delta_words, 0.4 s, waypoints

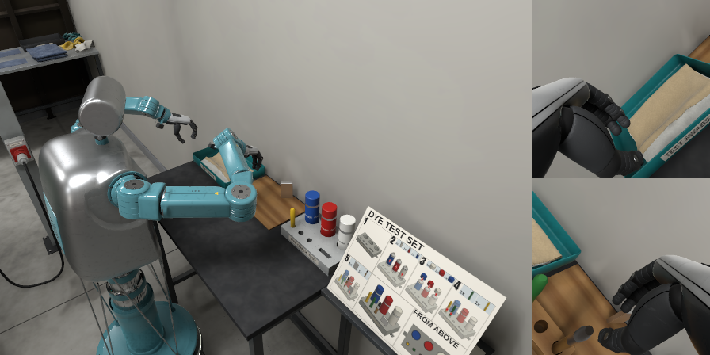R -98 866 1293, 5 100 5, 66 -7 75, 34, tips 15 22 124, 21 71 125, 4 71 125. L -376 847 1526, 12 99 7, -85 14 -52, 33, tips 15 -23 124, 21 -71 125, 4 -71 125. Base. Camera 1038, -2 57 82, 100 4 0

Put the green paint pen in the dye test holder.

R left 46 down 8 away 52 tipaway 1 cw 8 tipright 1 close 1t500500500i500500500m500500500 L right 0 tipaway 0 open 1t500500500i500500500m500500500 B500500500
